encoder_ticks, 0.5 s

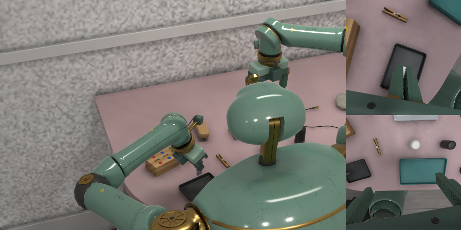R joints 158 46 -131 100 -89 104 -173, 507 -286 269, 0 0 -100, 0 -100 0, 110. L joints 91 19 -77 102 103 -88 26, 504 -50 97, 8 -44 -89, -98 -18 0, 4. Torso joints 191. Camera -591 619 1206, 72 -38 -58, -48 -88 -2
3849,2576,554,3191,1030,3234,85,110,3080,2265,1172,3210,3226,1046,2348,4,191

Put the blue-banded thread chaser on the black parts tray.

3849,2576,554,3192,1030,3233,85,110,3035,2266,1152,3228,3166,1075,2351,0,191
